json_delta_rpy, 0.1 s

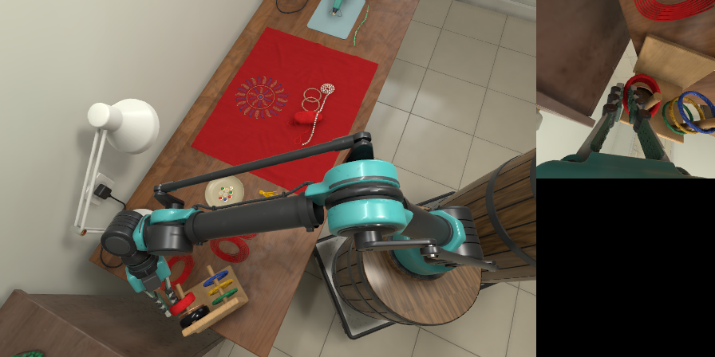R 928 -114 139, 2 61 -79, -96 -20 -18, 9. Camera 660 -45 967, -9 -36 -93, -94 33 -3

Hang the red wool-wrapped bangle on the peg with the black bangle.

{"arm": {"grip": 0.18}}
